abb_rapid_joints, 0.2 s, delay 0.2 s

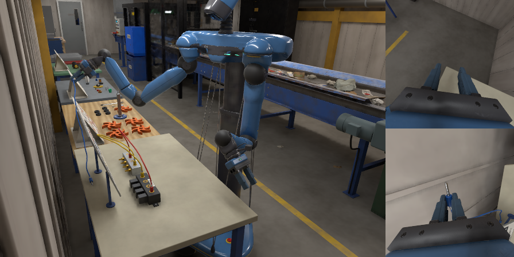R joints 56 47 102 25 -97 -105, 520 -696 435, 75 -35 -56, -51 24 -83, 15. L joints 4 -2 123 -44 -102 -121, 420 394 130, 12 70 -71, 99 -17 0, 42. Torso joints 701. Base. Camera 1394 835 795, -74 -56 -37, -61 79 1
T_ROB_R: MoveAbsJ [55.9,47.4,102.0,25.2,-96.9,-105.4], vmax, fine, tool0;
T_ROB_R: g_MoveTo 14.7;
T_ROB_L: MoveAbsJ [4.3,-2.5,122.6,-44.4,-102.0,-120.8], vmax, fine, tool0;
T_ROB_L: g_MoveTo 42.3;
Set_torso [701.1];
Set_base [0.0,0.0,0.0];

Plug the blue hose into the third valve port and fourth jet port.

T_ROB_R: MoveAbsJ [58.2,53.3,106.1,34.2,-96.4,-102.0], vmax, fine, tool0;
T_ROB_R: g_MoveTo 0.4;
Set_base [-0.1,0.0,0.0];
